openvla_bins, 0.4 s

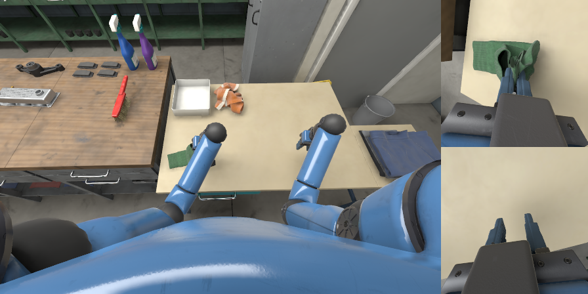R 378 -1 793, 2 32 95, 99 12 -6, 35. L -105 14 804, -40 28 87, 91 7 40, 8. Base. Camera 1596, 0 -48 -88

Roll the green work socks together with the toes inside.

128 128 128 128 128 128 95 161 131 142 118 104 138 14 128 128 128
